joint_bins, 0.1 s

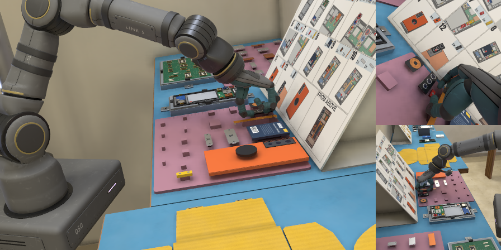R joints -66 27 -66 100 57 41 -50, 538 151 14, 2 1 -100, 90 44 3, 9, tips 15 24 91, 14 55 92, 5 37 62. Torso joints 367. Base. Camera 667 -633 352, -32 86 -39, 95 28 -14

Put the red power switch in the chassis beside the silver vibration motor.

129 128 129 128 129 128 127 30 128 128 128 128 128 128 128 128 128 128 128 128 128
